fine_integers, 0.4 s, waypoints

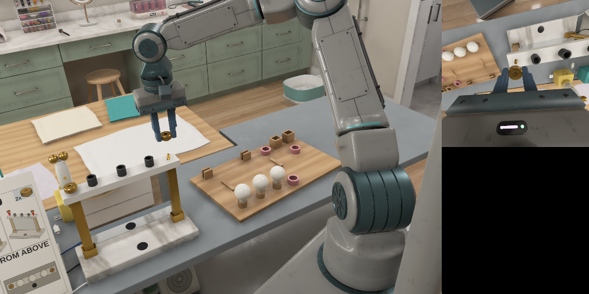R 548 73 296, 1 -2 -100, 36 93 -1, 26. Camera -158 560 759, 62 -59 -51, -71 -70 -5
54792,7337,29619,5783,30769,-221,2647

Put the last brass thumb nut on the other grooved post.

54832,7354,28547,5768,30783,-239,1666
